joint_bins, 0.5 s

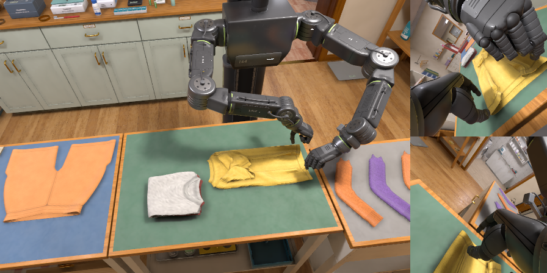R joints 83 14 -98 95 80 -46 -7, 451 112 859, 10 -5 -99, 4 100 -4, 19, tips 13 17 104, 13 62 105, 5 36 62, -8 34 56, -18 33 50. L joints 82 42 -98 80 127 -45 -75, 576 124 861, 18 -14 -97, -1 99 -14, 19, tips 13 -17 104, 13 -62 105, 5 -36 62, -8 -34 55, -18 -33 50. Torso joints 672. Base. Camera 1080 -286 1695, -64 3 -77, 9 99 -4

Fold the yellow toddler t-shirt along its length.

120 121 118 118 118 135 131 59 128 128 128 128 128 128 128 128 128 128 128 128 128 128 128 114 122 130 119 128 134 118 60 128 128 128 128 128 128 128 128 128 128 128 128 128 128 128 128 128 128 128
